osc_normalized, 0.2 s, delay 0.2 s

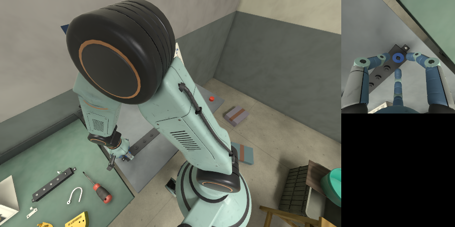R 323 191 44, 0 -1 -100, 98 19 0, 42, tips 0 -29 147, 25 14 147, -25 15 147. Base. Camera 23 159 672, 41 -41 -82, -71 -71 0

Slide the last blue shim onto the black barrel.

[0.011, -0.009, -0.046, 0.000, 0.000, 0.000, 0.41, 0.000, 0.000, 0.000, 0.000, 0.000, 0.000, 0.000, 0.000, 0.000, 0.000, 0.000, 0.000]
